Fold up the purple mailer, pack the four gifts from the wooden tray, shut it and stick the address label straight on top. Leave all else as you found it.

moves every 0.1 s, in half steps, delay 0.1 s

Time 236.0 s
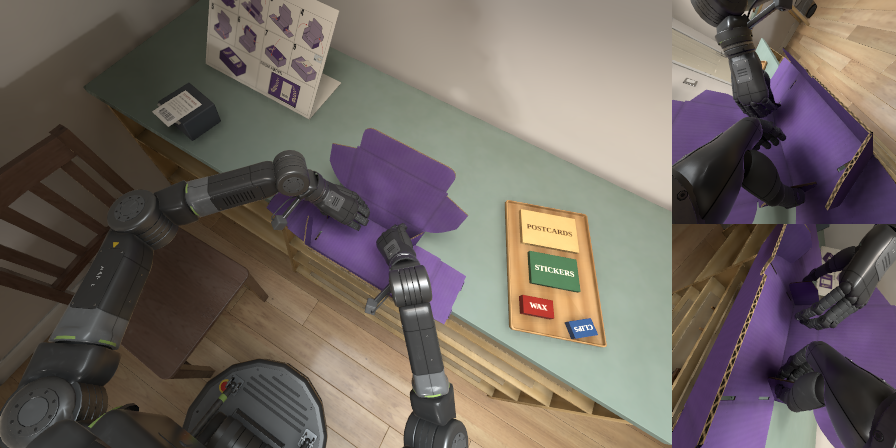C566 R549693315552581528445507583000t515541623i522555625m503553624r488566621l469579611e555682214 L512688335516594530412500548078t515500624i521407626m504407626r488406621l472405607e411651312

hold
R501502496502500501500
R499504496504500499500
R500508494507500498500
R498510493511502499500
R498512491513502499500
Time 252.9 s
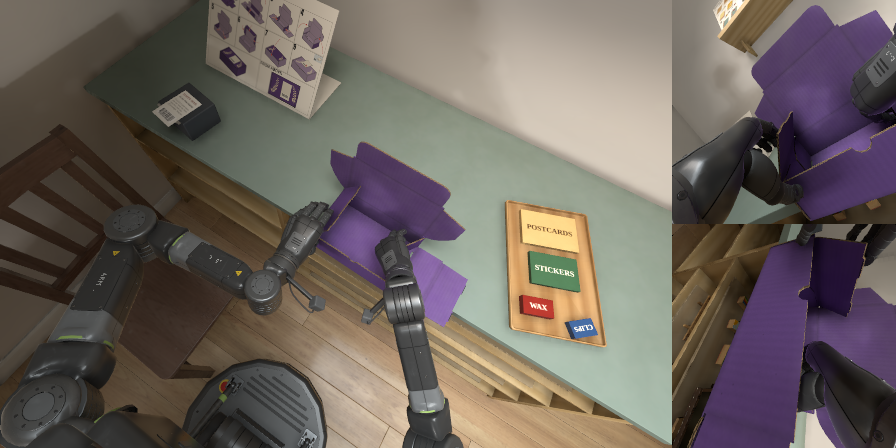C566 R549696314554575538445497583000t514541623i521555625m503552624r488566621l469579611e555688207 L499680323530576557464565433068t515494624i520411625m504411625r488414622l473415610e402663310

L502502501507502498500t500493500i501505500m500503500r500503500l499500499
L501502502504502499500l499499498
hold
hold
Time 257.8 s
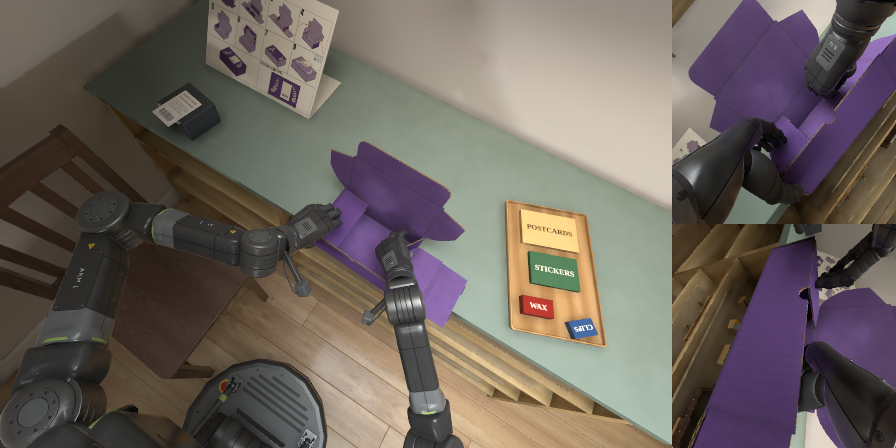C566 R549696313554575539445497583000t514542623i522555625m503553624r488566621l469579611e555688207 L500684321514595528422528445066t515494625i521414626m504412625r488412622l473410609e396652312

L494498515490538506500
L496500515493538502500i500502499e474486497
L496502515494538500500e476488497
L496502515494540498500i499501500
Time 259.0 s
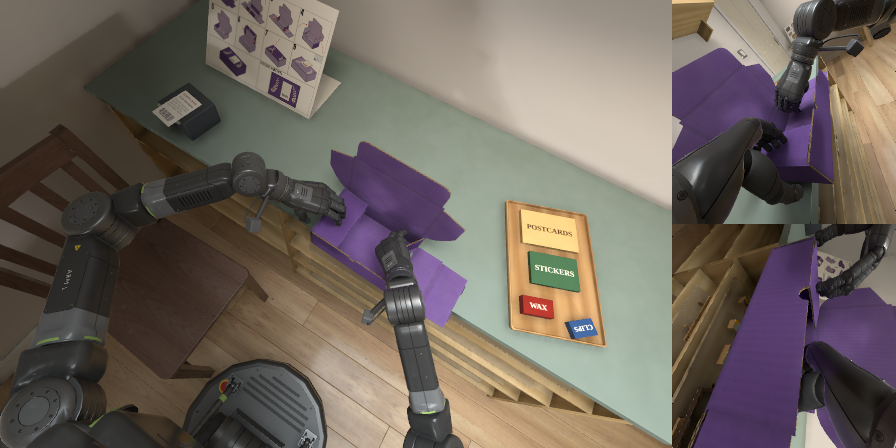C566 R549696313554575538445497583000t514542623i522555625m503553624r488566621l469579611e555688207 L500683330528596499405528514066t515494625i521413626m504413625r488412622l473410609e391653311

L508506515495540495500
L511506513495538495500e564506501
L511504513497536495500
L509502511497530497500
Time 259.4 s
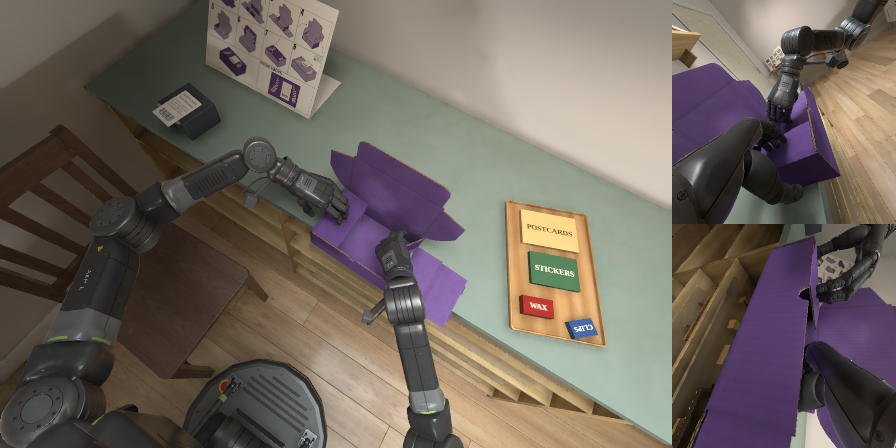C566 R549696314554575538445497583000t514542623i522555625m503553624r488566621l469579611e555688207 L501684333531594487414533538067t515494625i521413625m504412625r488412622l473410609e402657312

L507502506498522499500
L503502503500512500500
L502500501500506500500
hold
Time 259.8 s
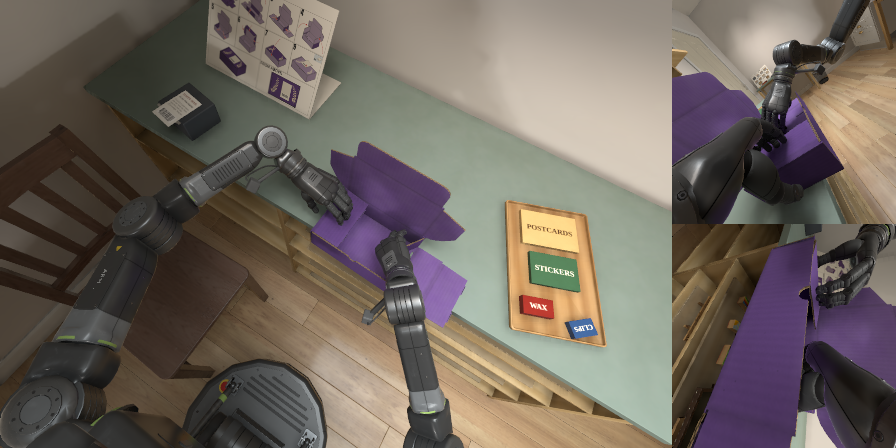C566 R549696314554575539445497583000t514542623i522555625m503553624r488566621l469579611e555688207 L503685334530593481422535551067t515494625i521413625m504412625r488412622l473410609e412656311

L501500498
hold
Lt500499500i500502500m500503501r500503500l500502500
Lt500493500i500505500m500505500r500505500l500505500
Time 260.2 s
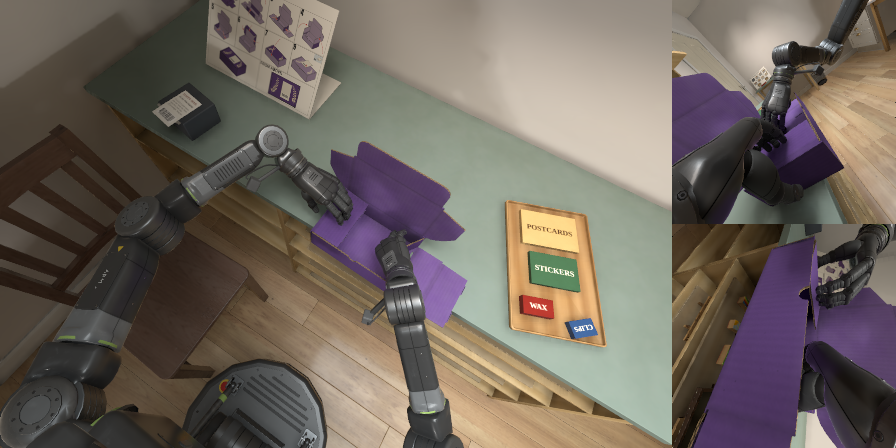C566 R549696314554575539445497583000t514542623i522555625m503553624r488566621l469579611e555688207 L503685334530593481422536552067t515494625i521413625m504412625r488412622l473410609e412656311

L501500496t500492500r500505500l500505500
L502500494t500497500i500505500m500505500r500505500l500505500
L502500494t500497500i500505500m500505500
L502502492m500505500
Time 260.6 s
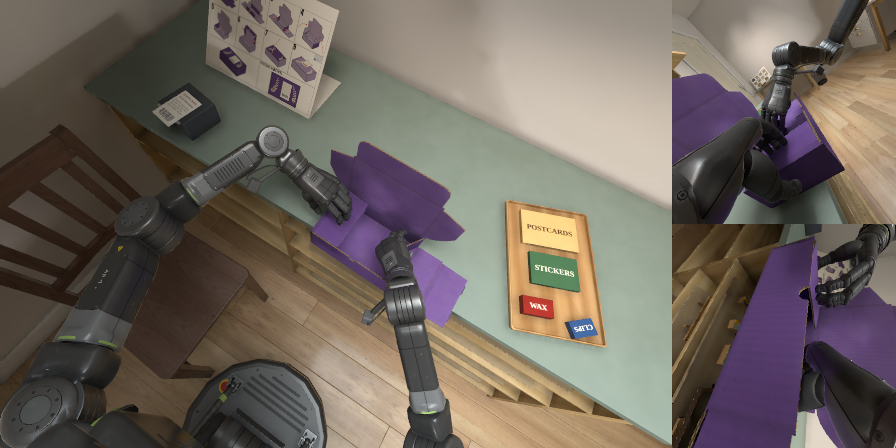C566 R549696313554575539445497583000t514542623i522555625m503553624r488566621l469579611e555688207 L503684334530593481422536552056t515488625i521418625m504415626r488419622l473417609e412656311

L503504490t500501500i500501500m500501500
L503510490501500502500t500492499i500505500m501503500
L502514492503502505500t501482497i500510499m501505499
L502518494504504507500t501479496i500512498m501507499r500505500l500505500
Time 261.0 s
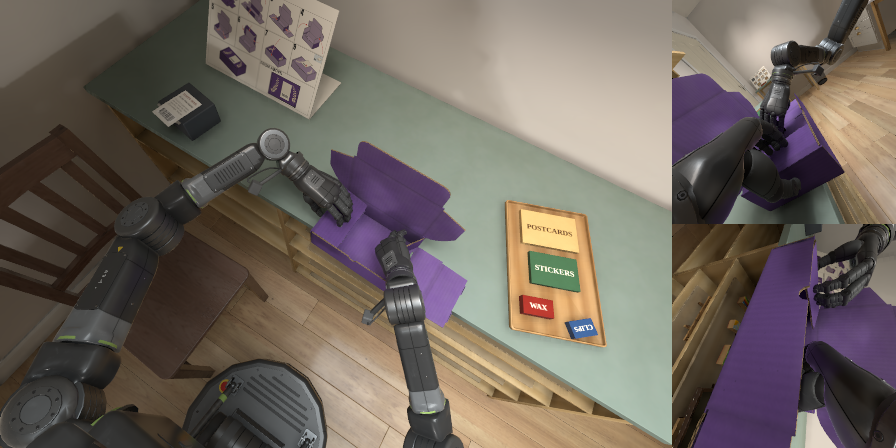C566 R549696313554575539445497583000t514542623i522555625m503553624r488566621l469579611e555688207 L504685333530594481422535552048t515483624i520421625m504418625r488420622l473418609e412657311

L501520496506504510500t499507500i501498500m500501500r500501500l499500500
L503518497t499510501r500499500
L503516497503502505500t499512502i501495501
Lt500504500l500499500
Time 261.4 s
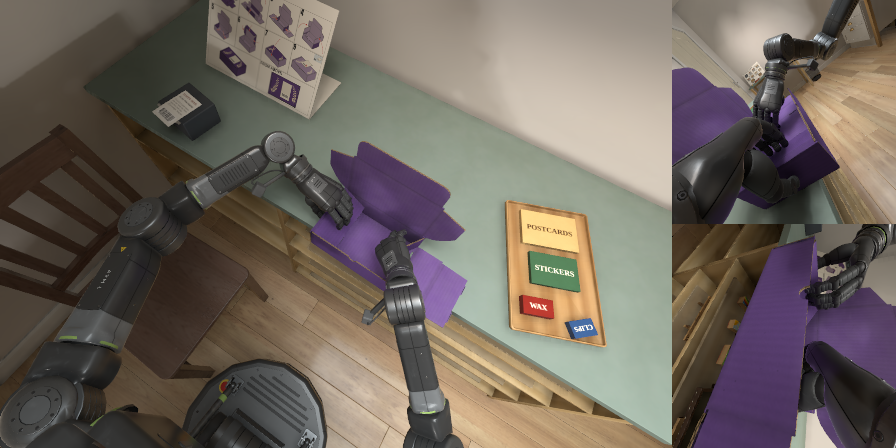C566 R549696313554575539445497583000t514542623i522555625m503553624r488566621l469579611e555688207 L504688332525595483421530554049t515485624i521421625m504420625r488421622l472418609e414656311

Li500499500
Lt501498500
hold
Li500501500m500501501
L498504499501500502500t500495500i500505500m500500501r500505500l500505500
Li499500500
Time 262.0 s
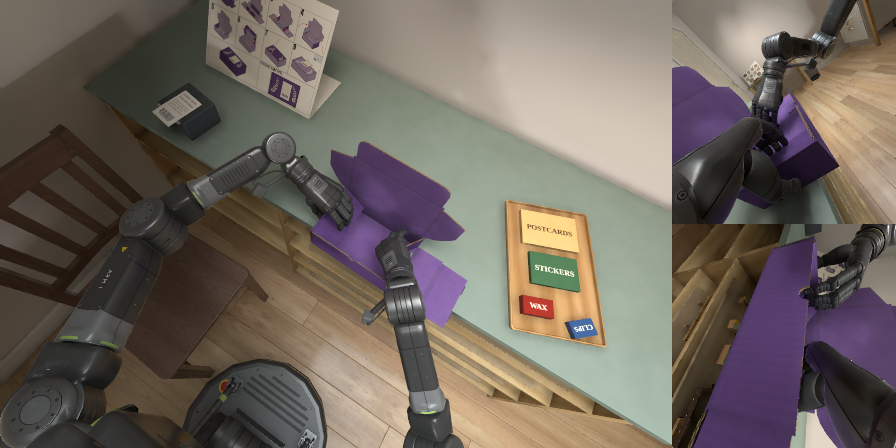C566 R549696313554575539445497583000t514542623i522555625m503553624r488566621l469579611e555688207 L504689332525596483422530555052t515486625i521419626m504420625r488420622l472418609e414657311

L500506500503500505500t500495500r500505500l500505500
L499506502505500505500t500496500i500499500r499500500l500505500
L498508501504500507500t500496500r500499500l500505500
L498508501504500507500t500496500l500505500
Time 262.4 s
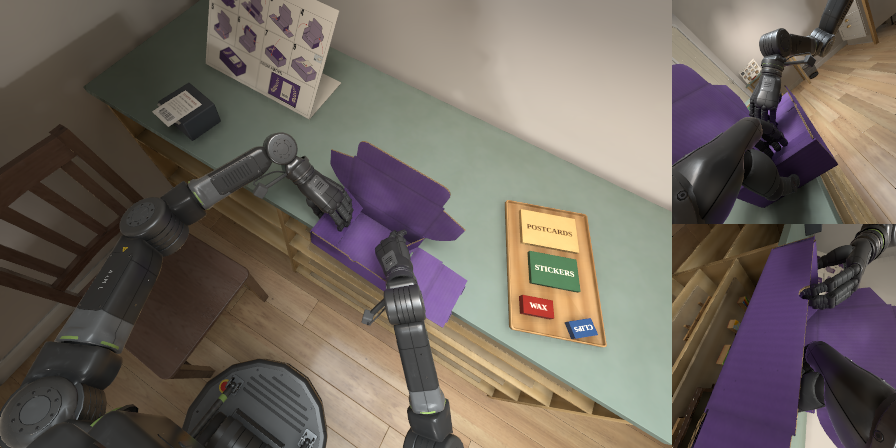C566 R549696313554575539445497583000t514542623i522555625m503553624r488566621l469579611e555688207 L504690332522596485421527555046t515480625i521419626m504419626r488424622l472424609e415656311

L499510502506500508500t500496500l500505500
L499512502506500508500t500496500l500505500
L500512500504500507500t500494499i500504500m500503499r500501500l500494500
L498510499504500507500i500505500m500504499r500502500
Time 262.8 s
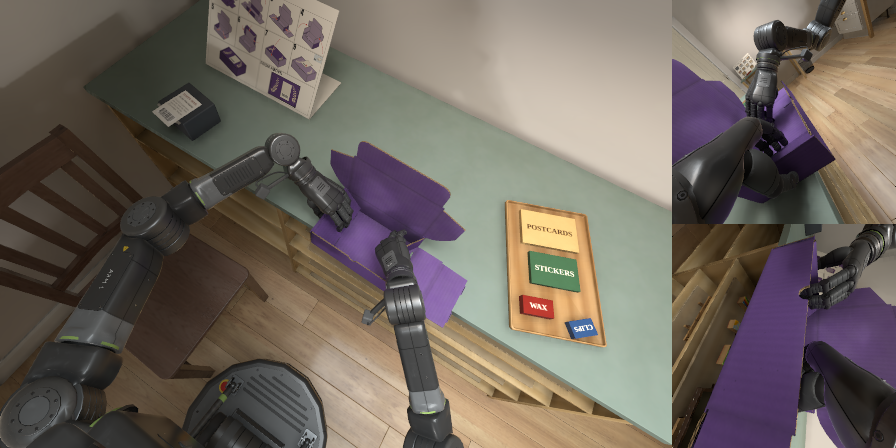C566 R549696313554575539445497583000t514542623i522555625m503553624r488566621l469579611e555688207 L504691333518598488420521556042t515476625i521419626m504419626r488422622l472431609e416655311

L498510501504500507500t500495498i500505499m500504499l500495500
L498508501t500494499i500505500m500504500r500502500
L498508501501500502500t500494499i500504500r500503499
L498506501501500502500t500493499i500504500m500503500r500502500
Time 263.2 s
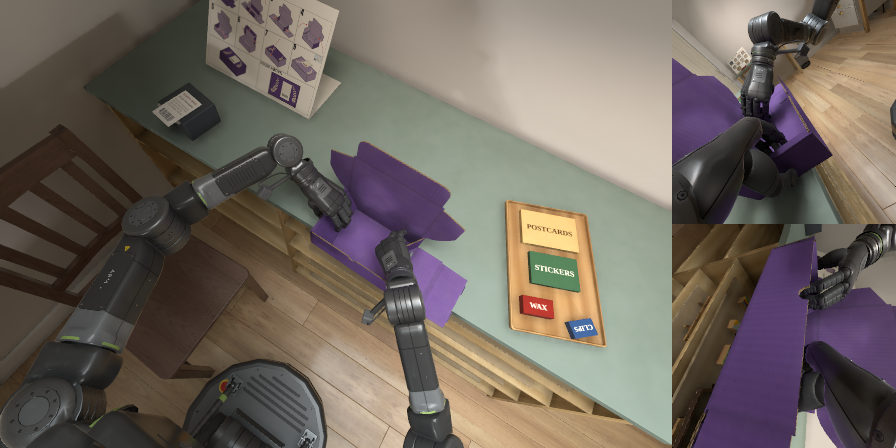C566 R549696313554575539445497583000t514542623i522555625m503553624r488566621l469579611e555688207 L503693333514599490419517557035t515473623i521423625m504423625r488424622l472424609e417655311

L496508501t500492498i500505499m500504499
L496506501501500502500t501491498i500506499r500501500
L496508501501498502500t501491498i499506499m500504500r500502500
L498506501501500502500t501491498i499506499m500504500
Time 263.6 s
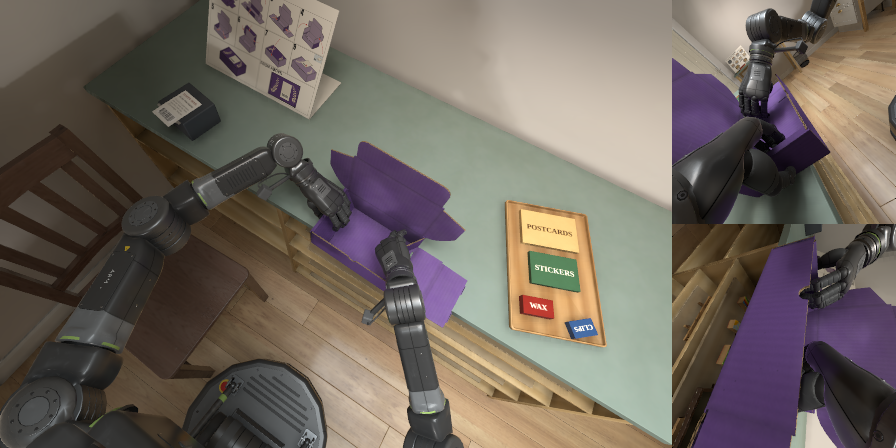C566 R549696314554575539445497583000t514542623i522555625m503553624r488566621l469579611e555688207 L503694334513599491419516557027t515468623i521426625m504426624r488426622l472424609e416655311

L498506499501500502500t501491498i500506499m500504500r500502500
L498506499t501491498i500506499m500504499r500502500
L498506499t501490497i500507499m500504499r500502500l500501500
L498506501t501489497i500507499r500502500
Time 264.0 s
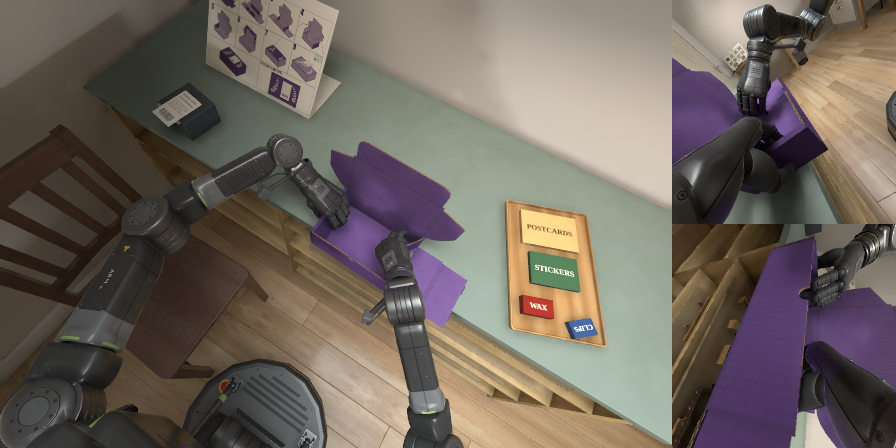C566 R549696314554575539445497583000t514542623i522555625m503553624r488566621l469579611e555688207 L502695335512599492419514557019t516464622i521430624m504430624r488429621l472424609e416655311

L498504501t501489497i500506499m500503500r500502500
L498504499t501489497i500506499m500503500r500502500l500501500
L498502499t501489496i499507498r500503499
L498502499t501488496i499509498m500504499l500501500
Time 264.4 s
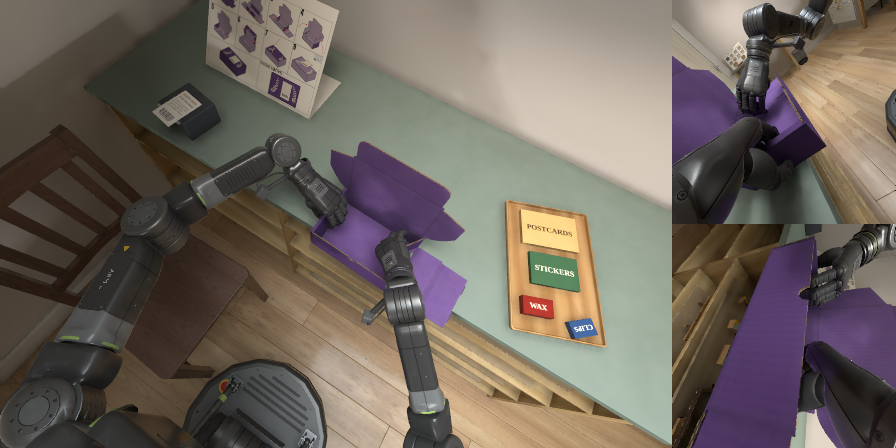C566 R549696314554575539445497583000t514542623i522555625m503553624r488566621l469579611e555688207 L501695335511599492419514557010t516459621i521434624m504433624r488431621l472425609e416655311

L496502499t501488496i499509498m500504499r500502500l500501500
L496500501t501487495i500510497m500505498
L496498501t502486494i500512496m500506498r500502500l500501500
L498496501t502486494i500512496m500506498r500503500l500501500e499490502
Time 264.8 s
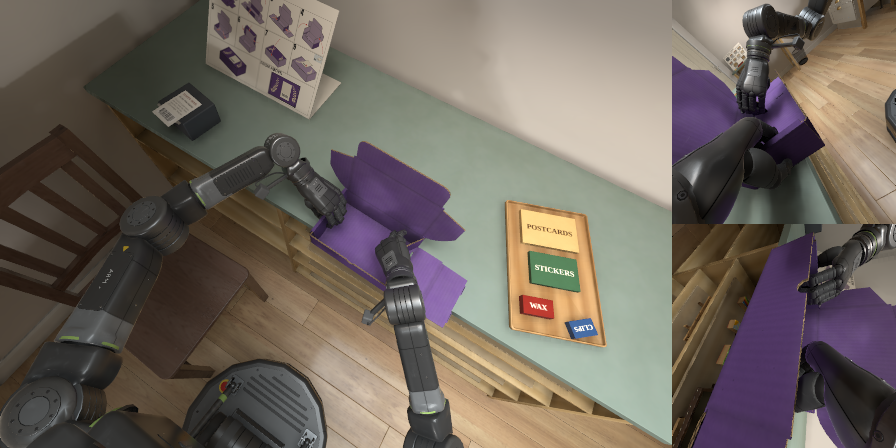C566 R549696313554575539445497583000t514542623i522555625m503553624r488566621l469579611e555688207 L500695336512599492419514557006t515456621i521435624m504435624r488433621l473427609e415655311

L498492501t502486494i499512496m500506498l500501500
L496492501502500501500t502485493i499513496m500506498r500503499l500501500
Lt502484493i500514496m500507498r500504499l500502500
Lt503483492i500515495m501508497
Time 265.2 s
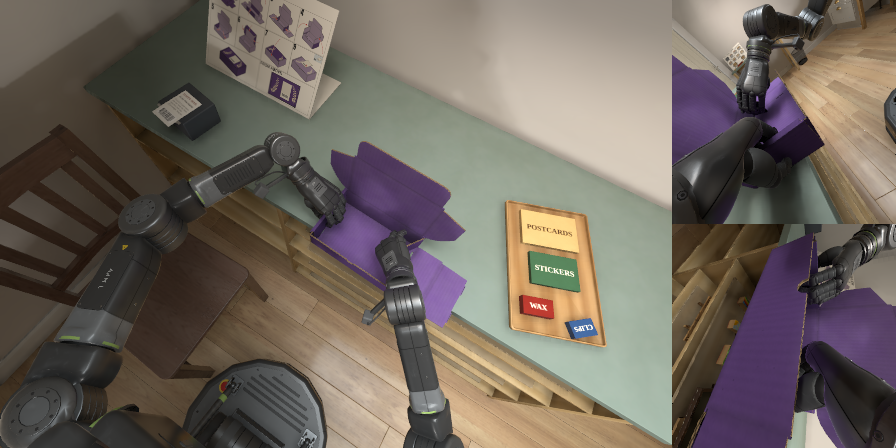C566 R549696313554575539445497583000t514542623i522555625m503553624r488566621l469579611e555688207 L500695336511599492419514557004t515455621i520436624m504435624r488435621l473428609e415654312

L498494501t503482492i500516495m501509497l500502500
Lt503481491i499517494r500504499l500502500
Lt503480490m500509496
Lt503478489i499516494m500510496r500505499l500502500
L498498501497498495500t502482491i499514495m500509496r501504499
L498500501494498490500t501487494i500511496m500508497
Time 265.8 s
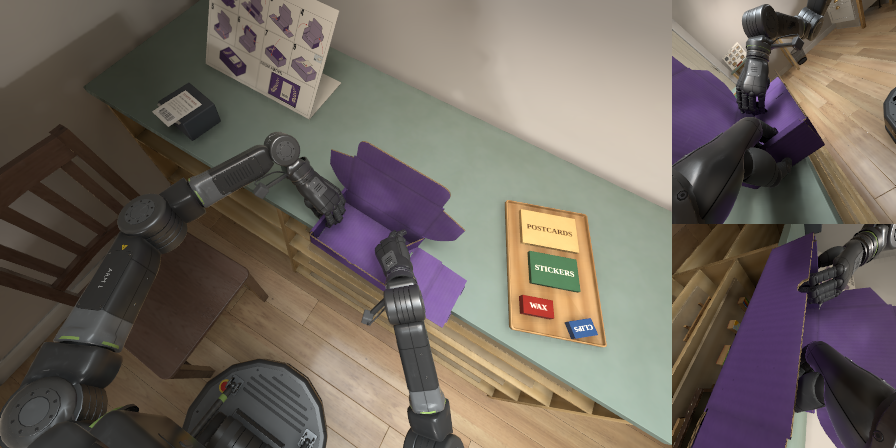C566 R549696313554575539445497583000t514542623i522555625m503553624r488566621l469579611e555688207 L500695336511599493419513557003t516455622i521437624m504436624r487436622l473431609e415654312

L497502503488498484500t501490496i500510497m500507497l500502500
L498504501485500479500t501493498m500506498r500503499
L498510501484500477500t500494498i499509497
L498514499487500480500t500495498i499508498m500505498
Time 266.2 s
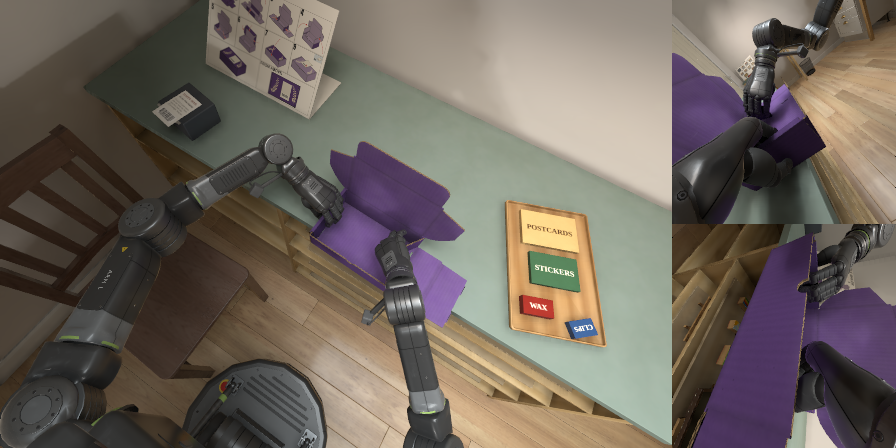C566 R549696313554575539445497583000t514542623i522555625m503553624r488566621l469579611e555688207 L500695336523596485421527556004t515456622i521437625m504437624r488436622l473433609e413657311

L500520500490498485500i500507498
L500524500494498492500t501494498i500505498m500503498r500502499
L500526500498498499500t501493498i500504499
L501526498502498507500m500501499l500502500
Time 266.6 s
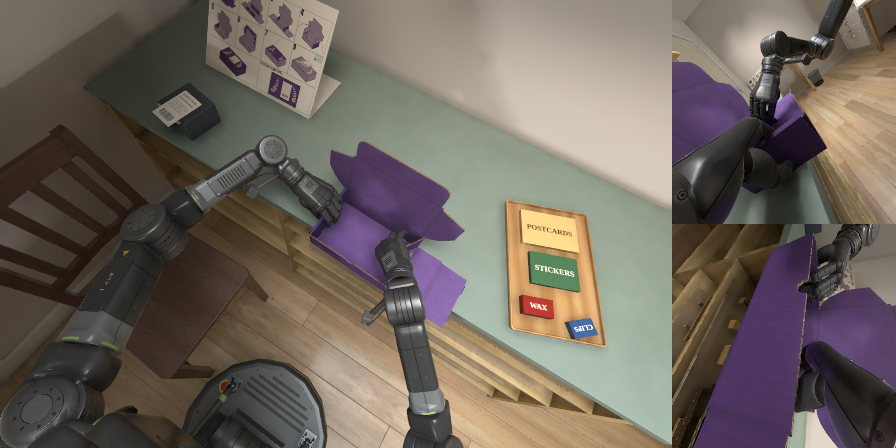C566 R549696313554575539445497583000t514542623i522555625m503553624r488566621l469579611e555688207 L500696335531593480424537554006t515459622i521438624m504438624r488437621l472431609e413661310

L502524499508498515500t501490497i500503500m500500501
L503524497511498520500
L503520497509498519500r500501500
L504518495506500514500t500493498m501503499
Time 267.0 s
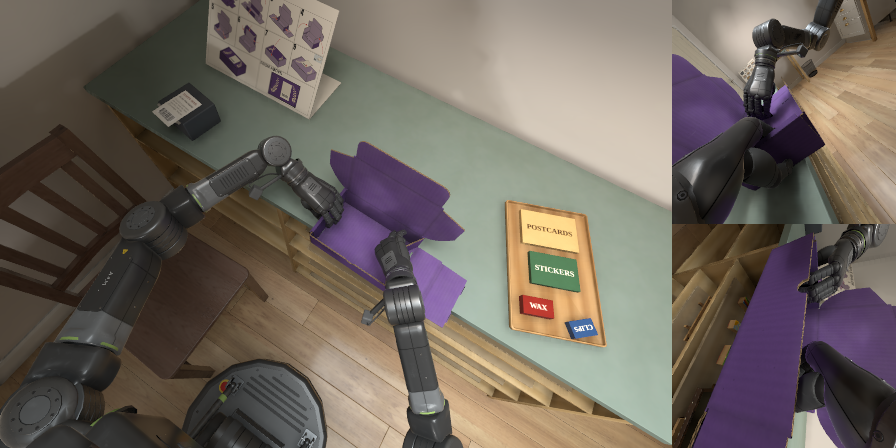C566 R549696313554575539445497583000t514542623i522555625m503553624r488566621l469579611e555688207 L500697336522597486421526556005t516457622i521437625m504437625r488436621l472431609e414659311

L503516497504500509500
hold
L501510496
hold
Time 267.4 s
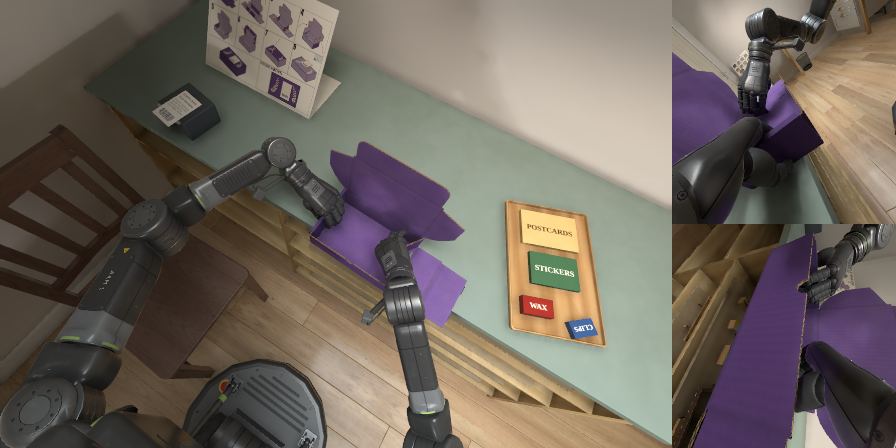C566 R549696313554575539445497583000t514542623i522555625m503553624r488566621l469579611e555688207 L500698336517598489420521556005t515457622i521437625m505437624r488436621l472432609e415658311

Lt501493497
hold
L501508496496500499500
L501504498493500494500
L499502498491500489500
L498498499489498487500
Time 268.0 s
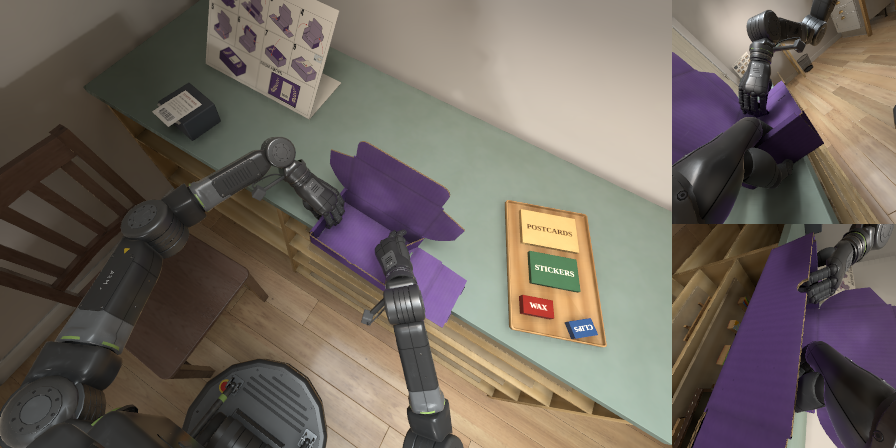C566 R549696313554575539445497583000t514542623i522555625m503553624r488566621l469579611e555688207 L500698336519597487421523556005t516458622i521438625m505437624r488437621l472432609e414658311

L496496499489498487500
L496498501489498487500m499501499
L496504501491498487500t501490497i500502499l501501500
L496510501493498490500
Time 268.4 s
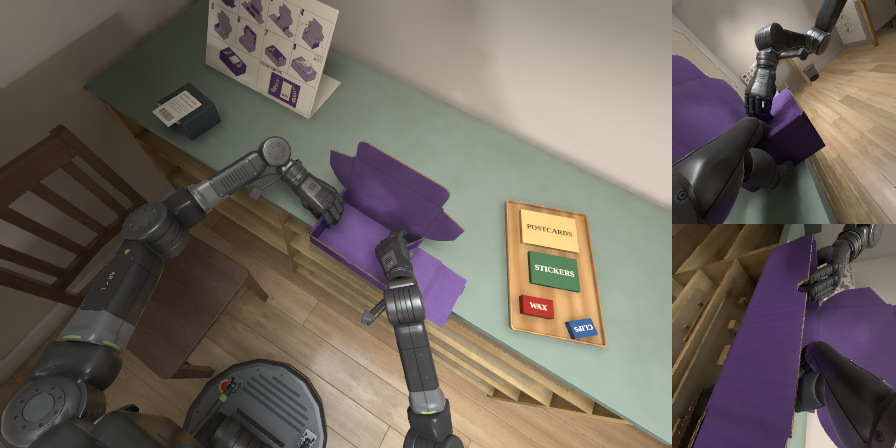C566 R549696313554575539445497583000t514542623i522555625m503553624r488566621l469579611e555688207 L501697335527595482423532555008t515461623i521438625m504438624r488437621l472430609e414661310

L496516501494498492500
L498518501497498497500l500501500
L498520501499498502500e498500499
L498520499504498509500
